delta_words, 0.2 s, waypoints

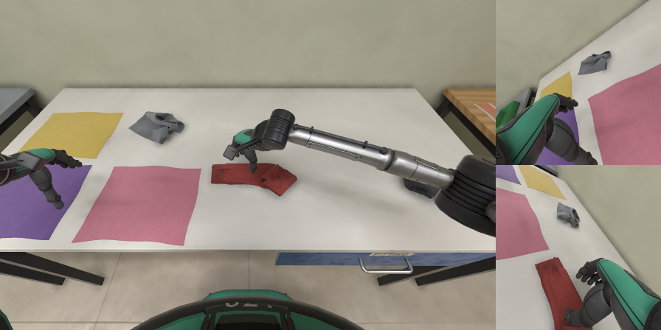R -7 476 384, 0 100 -1, -53 1 85, 61, tips 15 9 124, 21 85 125, 4 85 125, -13 86 121, -27 87 109. L -438 421 272, 1 100 0, 18 0 -98, 96, tips 15 12 123, 21 -106 124, 4 -106 125, -12 -107 122, -28 -105 102. Base. Head 0 49. Camera 1359, 0 79 61, 100 0 0

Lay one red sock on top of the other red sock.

R left 29 up 1 away 2 cw 9 open 1t500500500i500500500m500500500r500500500l500500500 L right 0t500500501i500500500m500500500r500500500 B500500500
